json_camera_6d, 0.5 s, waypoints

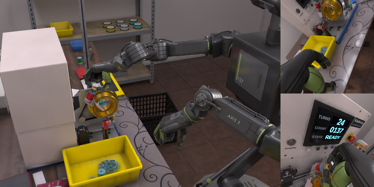R -177 -15 1147, -34 87 35, -87 -43 22, 9, tips 17 29 107, 18 63 108, 6 44 67, -10 41 60, -22 40 55. L 105 163 1026, 1 85 52, 96 13 -24, 42, tips 15 -19 125, 24 -76 126, 6 -76 126, -10 -40 66, -21 -39 60. Camera 811, 0 -86 -52
{"right": {"position": [-0.177, -0.015, 1.147], "rotation": [-0.342, 0.232, -0.911, -0.874, -0.434, 0.218], "gripper": 0.009, "thumb": [0.017, 0.029, 0.107], "index": [0.018, 0.063, 0.108], "middle": [0.006, 0.044, 0.067], "ring": [-0.010, 0.041, 0.060], "little": [-0.022, 0.040, 0.055]}, "left": {"position": [0.105, 0.163, 1.026], "rotation": [0.271, -0.502, 0.821, 0.963, 0.134, -0.235], "gripper": 0.042, "thumb": [0.015, -0.019, 0.125], "index": [0.024, -0.076, 0.126], "middle": [0.006, -0.076, 0.126], "ring": [-0.010, -0.040, 0.066], "little": [-0.021, -0.039, 0.060]}}

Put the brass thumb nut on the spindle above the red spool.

{"right": {"position": [-0.178, -0.012, 1.148], "rotation": [-0.302, 0.151, -0.941, -0.835, -0.519, 0.185], "gripper": 0.005, "thumb": [0.017, 0.031, 0.105], "index": [0.018, 0.058, 0.106], "middle": [0.006, 0.044, 0.067], "ring": [-0.010, 0.042, 0.060], "little": [-0.021, 0.040, 0.055]}, "left": {"position": [0.105, 0.163, 1.026], "rotation": [0.270, -0.502, 0.822, 0.963, 0.134, -0.235], "gripper": 0.042, "thumb": [0.015, -0.018, 0.125], "index": [0.024, -0.076, 0.126], "middle": [0.006, -0.076, 0.126], "ring": [-0.010, -0.040, 0.065], "little": [-0.021, -0.039, 0.060]}}
